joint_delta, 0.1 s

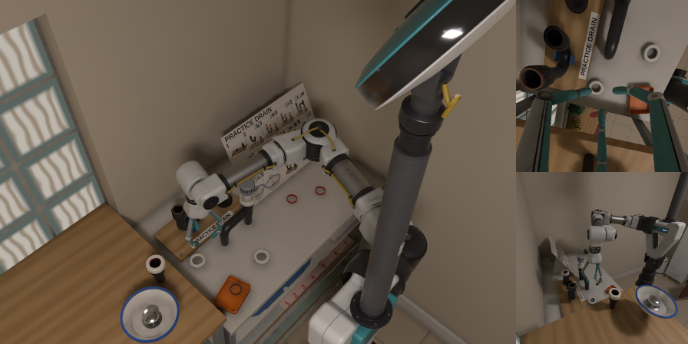R joints 98 24 -97 101 93 -85 -88, 581 -8 159, 0 0 -100, -97 26 0, 48, tips 0 -30 199, 27 15 200, -27 15 200. Torso joints 312. Base. Camera -141 495 1522, 44 -46 -77, -72 -69 0

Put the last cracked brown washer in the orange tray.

R514458522365522467408499t500501500i500500500m500500500 B500500500
